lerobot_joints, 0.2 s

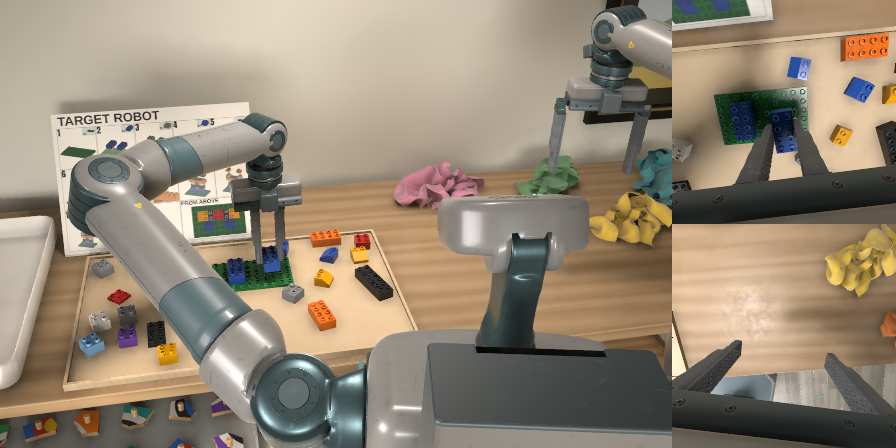R joints 134 29 -121 71 -53 97 -146, 654 -260 259, 0 0 -100, 0 -100 0, 128. L joints 121 49 -118 96 110 -85 58, 613 348 64, -1 -1 -100, 29 -96 0, 30. Torso joints 446. Base. Camera -571 167 859, 85 3 -52, 5 -100 1
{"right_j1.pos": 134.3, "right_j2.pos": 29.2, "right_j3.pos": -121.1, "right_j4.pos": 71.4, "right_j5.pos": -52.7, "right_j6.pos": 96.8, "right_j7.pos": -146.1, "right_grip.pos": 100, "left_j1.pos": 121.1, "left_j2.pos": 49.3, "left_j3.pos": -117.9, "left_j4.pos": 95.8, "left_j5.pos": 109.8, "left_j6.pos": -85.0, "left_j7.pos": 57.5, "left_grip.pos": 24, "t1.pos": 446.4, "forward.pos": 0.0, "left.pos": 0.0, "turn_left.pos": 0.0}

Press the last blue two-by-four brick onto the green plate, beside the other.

{"right_j1.pos": 134.4, "right_j2.pos": 29.2, "right_j3.pos": -121.1, "right_j4.pos": 71.5, "right_j5.pos": -52.7, "right_j6.pos": 96.8, "right_j7.pos": -146.1, "right_grip.pos": 100, "left_j1.pos": 119.3, "left_j2.pos": 49.6, "left_j3.pos": -117.9, "left_j4.pos": 95.4, "left_j5.pos": 107.9, "left_j6.pos": -83.9, "left_j7.pos": 53.6, "left_grip.pos": 0, "t1.pos": 446.5, "forward.pos": -0.2, "left.pos": 0.0, "turn_left.pos": 0.0}
